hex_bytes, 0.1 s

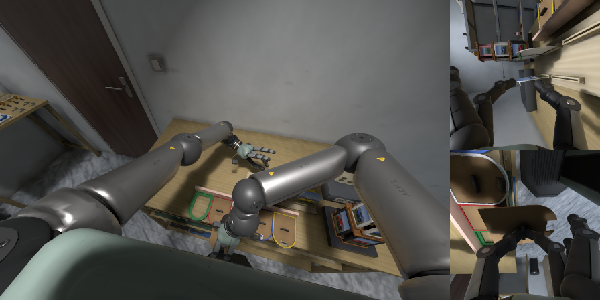R -10 623 115, -24 97 4, -15 0 -99, 0, tips 0 -12 143, 23 77 145, 0 5 146, -23 77 145. L 184 600 400, 77 25 -59, -16 97 21, 30, tips 0 25 145, 23 -103 129, 0 -23 146, -23 -102 129. Base. Head 11 50. Camera 743, 0 77 64, 100 0 0

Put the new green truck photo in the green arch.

8048037FE800800800FFF8008008008008008008008008008008008007F77DF8D284A80D7E6C25800800800800800800800800800800800800800800800800800
